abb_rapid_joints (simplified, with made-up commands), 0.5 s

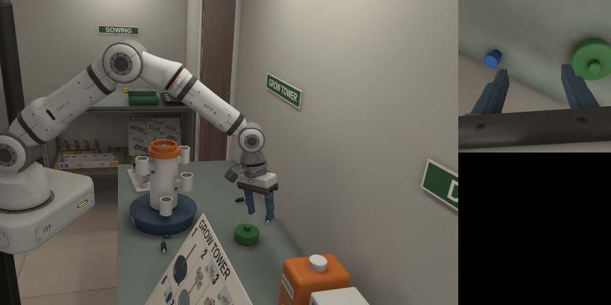R joints -15 45 79 -3 44 -46, 720 174 956, 21 2 -98, -87 45 -18, 60. Torso joints 527. Base. Camera 899 -809 1509, -26 90 -36, 95 30 6
MoveAbsJ [-15.5,45.3,79.1,-3.1,43.9,-45.7], v10, fine, tool0;
g_MoveTo 59.8;
Set_torso [527.5];
Set_base [0.0,0.0,0.0];

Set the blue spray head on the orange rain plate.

MoveAbsJ [-11.2,56.8,63.1,4.6,46.0,-34.0], v200, fine, tool0;
